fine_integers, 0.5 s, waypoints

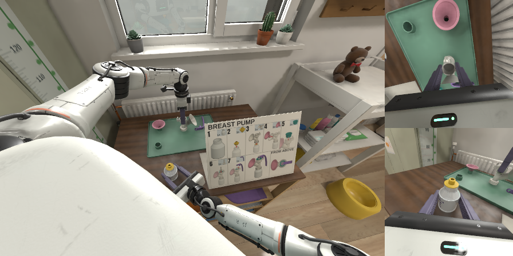R 304 316 32, 13 93 -36, 99 -13 0, 59. L 563 455 93, 0 0 -100, 74 67 0, 41. Base. Head 38 46. Camera 133 50 628, 55 43 -72, 62 -79 0
30397,31574,3163,-15900,-13901,-10945,5881,56344,45511,9259,-12709,-28715,7,4093,0,0,0,6642,8014

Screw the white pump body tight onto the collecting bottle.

30379,31609,3110,-15898,-13908,-10953,4884,52642,43418,14389,-15617,-27264,-50,3094,-3,-1,-3,6636,8013
